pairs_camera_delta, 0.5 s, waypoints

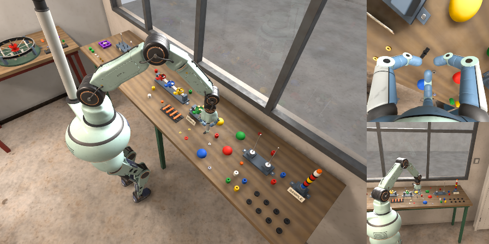R 141 31 1233, 1 64 77, 78 48 -40, 27, tips 0 -22 132, 19 10 133, -18 11 133. Base. Camera 1021, 0 -64 -76

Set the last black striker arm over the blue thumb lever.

position x=-6 y=+40 z=+47 rotation rx=-0.1 ry=+3.1 rz=+3.9 grip=+1 thumb thumb_x=+0 thumb_y=+0 thumb_z=+0 index index_x=+0 index_y=+0 index_z=+0 middle middle_x=+0 middle_y=+0 middle_z=+0 | base forward=+0 left=+0 turn_left=+0.0
